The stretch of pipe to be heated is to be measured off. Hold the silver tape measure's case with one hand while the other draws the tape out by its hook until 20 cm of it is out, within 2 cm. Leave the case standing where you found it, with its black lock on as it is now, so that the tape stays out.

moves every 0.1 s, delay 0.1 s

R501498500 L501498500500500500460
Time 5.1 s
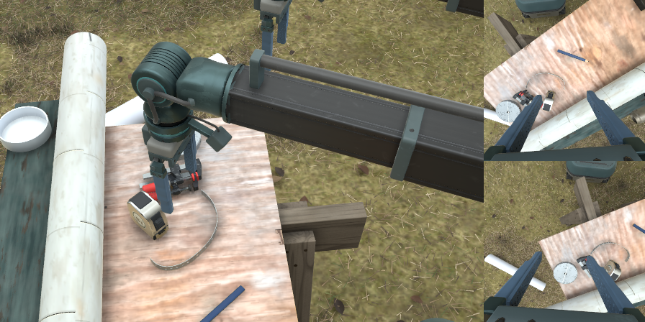C550 R516681478499600500464499407080e541618469 L474681394499600500463500407080e499618385

R496498498499499502500 L499498501501501502460
R488498495498498505500 L497498503503501504460
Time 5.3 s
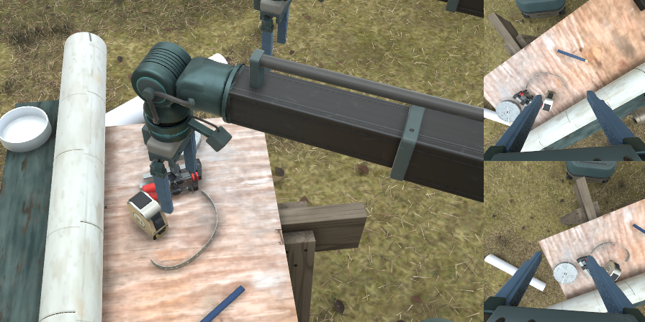C550 R516681478499600499464499407080e541618469 L474681394499600500463500407080e499618385

R480497492497496508500 L494497504504502506460
R472496489496495511500 L490496506506503509460
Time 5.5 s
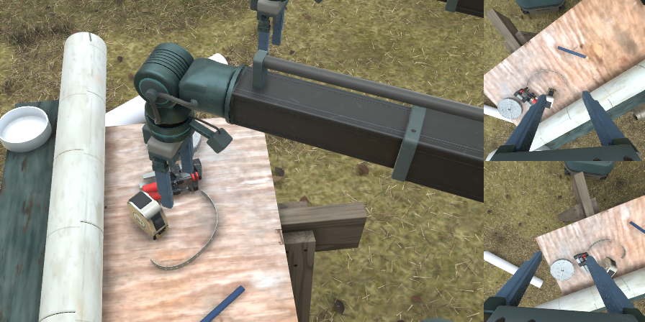C550 R511681477493600497467494406080e540618469 L473681395494600503462501408050e501618384

R466494486495494513500 L489494509507504511460
R464492484495493515500 L489493510508504512465
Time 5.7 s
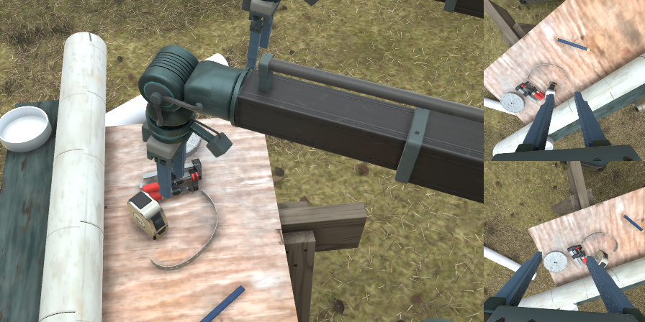C550 R503680474483598493472488405080e538618469 L470680397486599509459502409021e503618383

R464489482494493516500 L489491510508504513500
R464487481494493516500 L489488510508504513500
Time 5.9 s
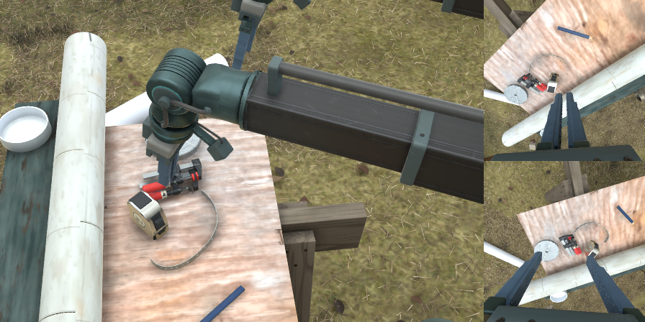C550 R497679471475596489478483404080e537618468 L468679399479597514457504410000e504618382

R464485481494493515500 L490486511509505513500
R466483481494493515500 L491485511509505513500
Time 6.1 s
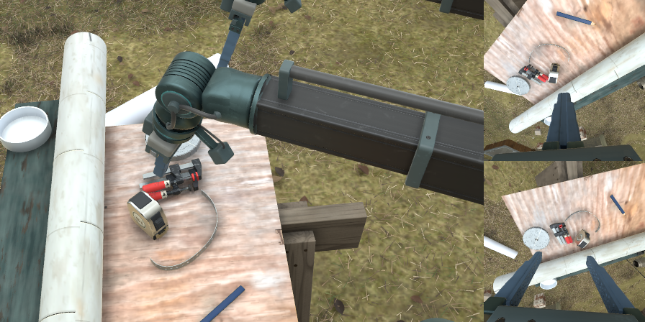C550 R489676467465592483485476404080e536618468 L465677402470593521453505412000e507618381

R468481481494493516500 L492484510508504512500
R469479481494493516500 L493482510508504512500
